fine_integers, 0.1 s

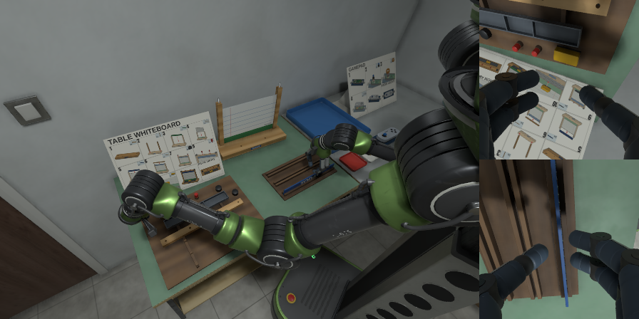R 329 -177 106, 0 0 -100, -93 37 0, 19, tips 0 -19 146, 12 18 147, -12 17 146. L 635 401 204, 26 -41 -87, 38 88 -29, 37, tips 0 28 145, 12 -27 146, -12 -27 146. Base. Camera 183 557 874, 40 -55 -73, -80 -60 1
32931,-17658,10593,17669,-25961,12,1945,0,-1906,14562,1152,1756,14656,-1151,1742,14622,63462,40120,20406,4789,27084,-5198,3747,0,2801,14526,1152,-2656,14613,-1152,-2656,14613,0,0,0

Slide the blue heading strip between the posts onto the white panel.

32931,-17659,9858,17673,-25958,5,1948,0,-1899,14565,1151,1800,14654,-1152,1753,14617,63417,40112,20422,4789,27081,-5200,3751,0,2826,14531,1151,-2690,14621,-1152,-2689,14621,2,15,5
